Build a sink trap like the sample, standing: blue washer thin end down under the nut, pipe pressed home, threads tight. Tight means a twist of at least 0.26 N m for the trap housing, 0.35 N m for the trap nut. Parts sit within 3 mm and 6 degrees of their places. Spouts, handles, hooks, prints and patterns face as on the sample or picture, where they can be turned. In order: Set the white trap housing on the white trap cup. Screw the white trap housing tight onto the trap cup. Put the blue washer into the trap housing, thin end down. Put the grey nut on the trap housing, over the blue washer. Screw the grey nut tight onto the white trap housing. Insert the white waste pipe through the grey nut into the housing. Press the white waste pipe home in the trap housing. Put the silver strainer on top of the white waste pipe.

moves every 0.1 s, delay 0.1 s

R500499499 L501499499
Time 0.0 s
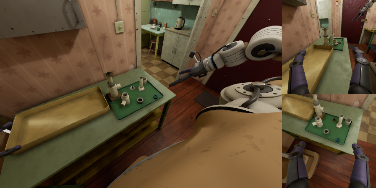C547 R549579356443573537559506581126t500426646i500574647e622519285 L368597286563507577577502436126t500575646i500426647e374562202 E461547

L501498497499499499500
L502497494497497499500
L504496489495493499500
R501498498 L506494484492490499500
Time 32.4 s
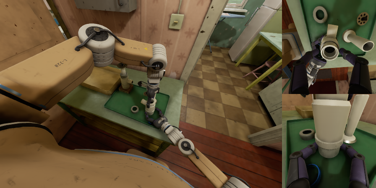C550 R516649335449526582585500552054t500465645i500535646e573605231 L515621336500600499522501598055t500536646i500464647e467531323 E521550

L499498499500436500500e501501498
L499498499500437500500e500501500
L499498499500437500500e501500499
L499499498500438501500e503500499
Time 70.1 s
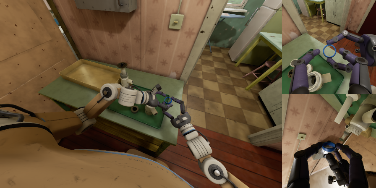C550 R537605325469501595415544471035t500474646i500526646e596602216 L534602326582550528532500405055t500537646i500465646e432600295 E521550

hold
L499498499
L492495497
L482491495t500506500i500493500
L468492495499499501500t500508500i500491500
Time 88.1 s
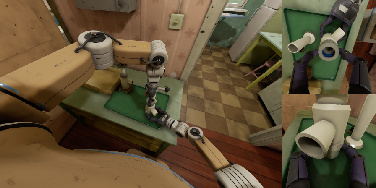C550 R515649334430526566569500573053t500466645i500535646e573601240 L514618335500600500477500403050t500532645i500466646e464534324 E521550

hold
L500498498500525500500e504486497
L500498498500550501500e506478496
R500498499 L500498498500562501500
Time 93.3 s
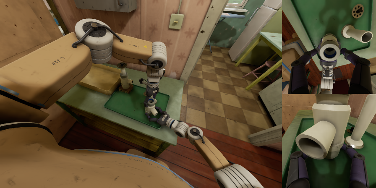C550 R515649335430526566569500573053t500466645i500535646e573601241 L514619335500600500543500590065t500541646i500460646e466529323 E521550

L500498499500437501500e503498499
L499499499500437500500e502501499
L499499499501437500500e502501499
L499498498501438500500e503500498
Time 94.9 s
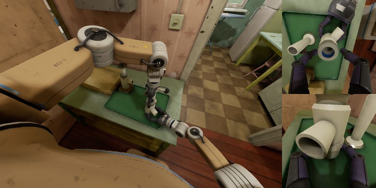C550 R515649335430526566569500573052t500466645i500535646e573600241 L514619335500600500476499403058t500537646i500462647e466532323 E521550

Lt500496500i500499500
Lt500496500
Lt500496500
Lt500495499i500510499
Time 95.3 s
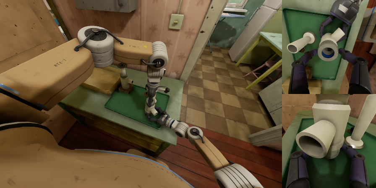C550 R515649335430526566569500573052t500466645i500535646e573600241 L514619335499600500476500403055t500533646i500461647e466532323 E521550

Lt500482495i500531492
Lt500470489i500548481
Lt500465486i500551477
Lt500464485i500551476
hold
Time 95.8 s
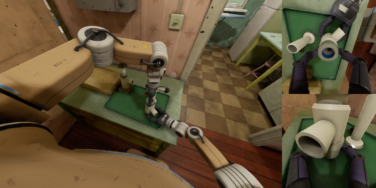C550 R515649335430526566569500573053t500466645i500535646e573600241 L514619335499600500476500403050t500531645i500464646e466532323 E521550

hold
L500498499500524499500
L500498499500549499500
L500498499500562499500
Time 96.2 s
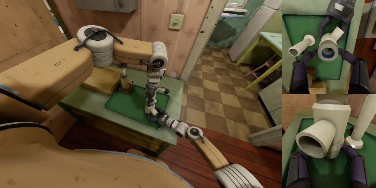C550 R515649335430526566569500573053t500466645i500535646e573600241 L514619335500600500446500416050t500531645i500464646e465531323 E521550

L499498499500562500500
L499498498500564500500e504486496
L499498498500564500500
L500498499500564500500
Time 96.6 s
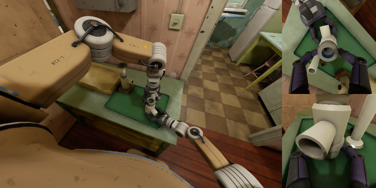C550 R515649335430526566569500573052t500466645i500535646e573601240 L514619335500600500401500488050t500531645i500464646e466525322 E521550

L500498499500562500500
L500499499500562499500e506487494
L499498498500562499500e504491496
L499498498500563500500e502497498
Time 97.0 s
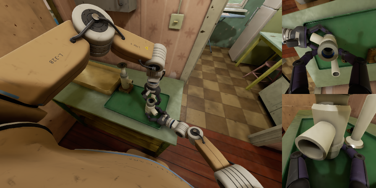C550 R515649334430526566569500573052t500466645i500535646e573601240 L514619335500600500428500570050t500531645i500464646e468520320 E521550

L499499498500563500500e501502500
L499499498500563500500
L499498498500562500500e502500499
L499498498500562500500e500504501
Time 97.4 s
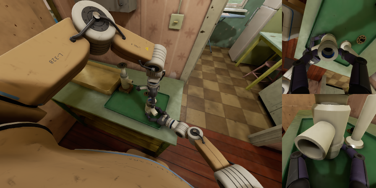C550 R515649334430526566569500573053t500465645i500535646e573601240 L514619335500600500508500600050t500531645i500464646e469520320 E521550

L499499498500564500500e498504502
L499499498500563500500e500504501
L498498498500563500500
L498498499500562500500e502500499
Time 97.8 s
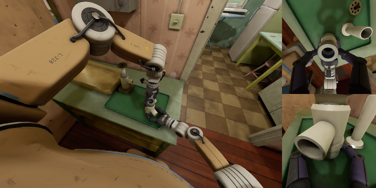C550 R515649334430526566569499573053t500466645i500535646e573601240 L515619335501600500583499556050t500531645i500464646e468520320 E521550

L498499499500563500500e501502500
L499499498500564500500e501505501
L499498498500563500500e502503500
L498498499500564500500e502500499
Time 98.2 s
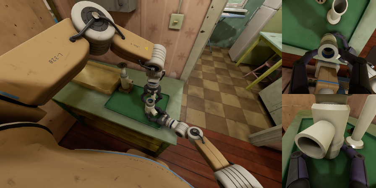C550 R515649334430526566569499573053t500466645i500535646e573601241 L515619335501600500596499471050t500531645i500464646e468521320 E521550

L498499499500562500500e502501499
L499498498501563500500e502501499
L499498498501562500500
L499499499501564500500
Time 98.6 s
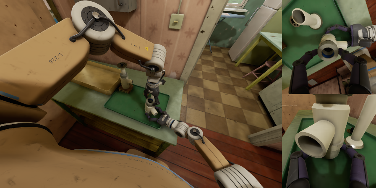C550 R515649335430526566569499573052t500466645i500535646e573601240 L514619335500600500539500408050t500531645i500464646e469519320 E521550

L499498499500560500500t500473491i500541486
L499498499500538500500t500490498i500515498
L500498499500516500500t500501500i500499500
Lt500503500i500497500
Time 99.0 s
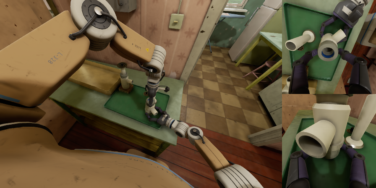C550 R515649335430526566569500573052t500466645i500535646e573601241 L514619335500600500483500401053t500532645i500463647e470516318 E521550

Lt500505500i500496500
Lt500508500i500496500
Lt500507501
L499499499i500499500
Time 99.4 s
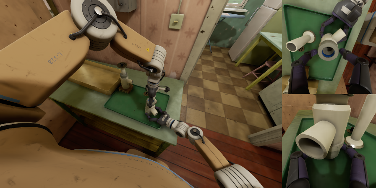C550 R515649335430526566569500573052t500466645i500535646e573601241 L514619335500600500483500401065t500540646i500459647e471516318 E521550

L499499499500496500500t500501500i500501500
L499499499500477500500
L499499499500455500500
L499499499500444500500
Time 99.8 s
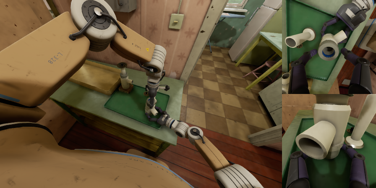C550 R515649335430526566569500573052t500466645i500535646e573601241 L514619335500600500515500401065t500541646i500459647e469518319 E521550

L499499499500442500500
L499499498500441500500
L499498498500441500500
L499498499500441500500
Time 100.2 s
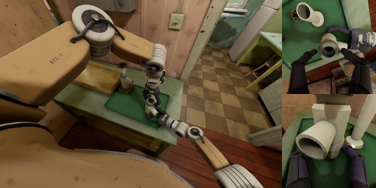C550 R515649335430526566569500573052t500466645i500535646e573601241 L514619335500600500584499445065t500541646i500459647e467523322 E521550

L499499499500441500500
L499499499500441500500
L500499499500440500500
L500499498500440501500e503508500
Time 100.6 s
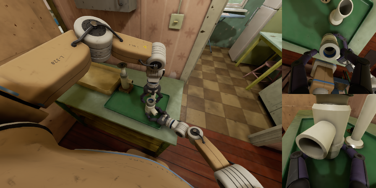C550 R515649335430526566569500573052t500466645i500535646e573601241 L514619335501600500597499525065t500541646i500459647e465528323 E521550

L499499498500441501500e502504500
L499498498500440500500e503501498
L499499499500441500500e501501500
L499498499500441500500e503499498
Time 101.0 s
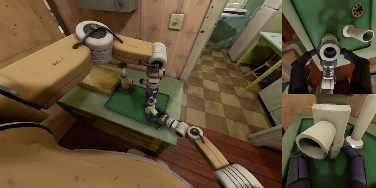C550 R515649335430526566569500573052t500466645i500535646e573600241 L514620335500600500546500589065t500541646i500459647e466529323 E521550

L499499499500440500500e503501498
L500498499500440500500e501500500
L500499498499441500500e501502500
L499499498499441500500e501502500
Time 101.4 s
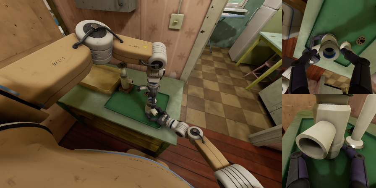C550 R515649335430526566569500573052t500466645i500535646e573601240 L514619335500600500463500593065t500541646i500459647e466529323 E521550

L499498499500441500500e502501499
L499499499500439500500e502500499
Re500500502 L499499499500441500500e502502499
L499499499500441500500e502501499
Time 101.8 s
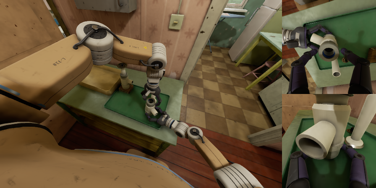C550 R515649335430526566569500573052t500466645i500535646e573600241 L514620335500600500406500535065t500541646i500459647e466530323 E521550

Re500501502 L499498498500445500500t500495500i500505500e502501499
L499498498500464500500
L499499498500485500500i500505500
Lt500495500i500505500
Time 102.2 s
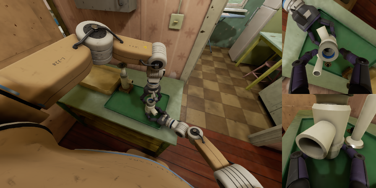C550 R515649335430526566569500573052t500466645i500535646e573601241 L514619335500600500402500483057t500536646i500463647e466529323 E521550

Li500505500
Lt500499501i500500499
Lt500488498i500520496
Lt500474492i500539486
Lt500464486i500551476
Lt500465486
Lt500464485i500551475
